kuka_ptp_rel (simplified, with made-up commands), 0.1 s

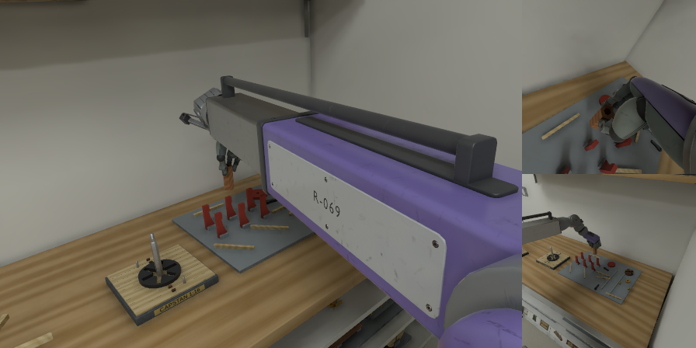R joints 15 89 265 -26 -59 62, 868 -268 143, 18 8 -98, 41 -91 1, 18, tips 15 29 121, 24 63 123, 6 61 122, -8 28 64, -17 31 57. Torso joints 698. Base. Camera 50 214 498, 75 -54 -37, -61 -79 -7

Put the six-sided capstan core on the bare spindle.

PTP_REL {A1 -1.40, A2 0.48, A3 -16.6, A4 0.48, A5 -0.28, A6 -1.07}
GRIP(3.0)
SET_thumb({thumb_x 0.4, thumb_y 2.0, thumb_z -1.0})
SET_index({index_x 0.0, index_y -1.0, index_z 0.0})
